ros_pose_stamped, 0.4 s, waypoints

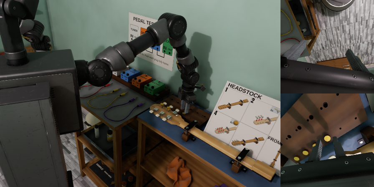R 169 -749 68, 0 0 -100, -100 -5 0, 31. L 454 -52 211, 0 0 -100, 0 100 0, 110. Base. Camera -745 -138 829, 79 -30 -53, -33 -94 3
right_pose: {position: {x: 0.1691, y: -0.7494, z: 0.0678}, orientation: {x: -0.723, y: 0.691, z: 0.001, w: 0.001}}
right_gripper: {position: 0.0309}
left_pose: {position: {x: 0.4535, y: -0.0520, z: 0.2110}, orientation: {x: 0.000, y: -1.000, z: 0.000, w: 0.000}}
left_gripper: {position: 0.1100}
base: {forward: 0.0000, left: 0.0000, turn_left: 0.000}

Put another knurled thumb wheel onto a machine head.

right_pose: {position: {x: 0.1685, y: -0.7492, z: 0.0443}, orientation: {x: -0.723, y: 0.691, z: -0.001, w: -0.001}}
left_pose: {position: {x: 0.4537, y: -0.0517, z: 0.2109}, orientation: {x: 0.000, y: -1.000, z: 0.000, w: 0.000}}
base: {forward: 0.0002, left: 0.0001, turn_left: 0.000}
